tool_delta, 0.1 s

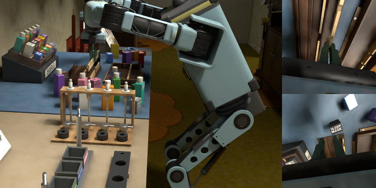R -240 371 2053, -1 100 1, 100 1 -2, 24. L -204 439 1840, -1 100 0, 100 1 -4, 5. Base. Camera 525, 1 31 95, 100 -4 0

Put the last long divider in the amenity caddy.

R500500500500500500500 L499555498499500499495 B500500500
